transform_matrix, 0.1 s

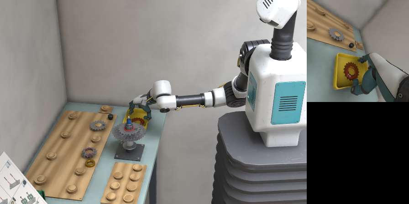R 421 -512 32, 3 -10 -99, 73 -68 9, 72, tips 16 17 107, 21 103 125, 4 105 125, -10 40 66, -21 39 60. Base. Camera 495 1291 1208, -6 -85 -52, -100 7 0
matrix: 0.685 0.728 0.028 0.421 0.727 -0.679 -0.103 -0.512 -0.056 0.091 -0.994 0.032; gripper: 0.072; thumb: 0.016 0.017 0.107; index: 0.021 0.103 0.125; middle: 0.004 0.105 0.125; ring: -0.010 0.040 0.066; little: -0.021 0.039 0.060
base: 0.000 0.000 0.000

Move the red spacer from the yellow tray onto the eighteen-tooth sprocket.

matrix: 0.697 0.716 0.026 0.421 0.715 -0.693 -0.098 -0.512 -0.053 0.087 -0.995 0.032; gripper: 0.070; thumb: 0.016 0.016 0.107; index: 0.018 0.100 0.125; middle: 0.004 0.092 0.123
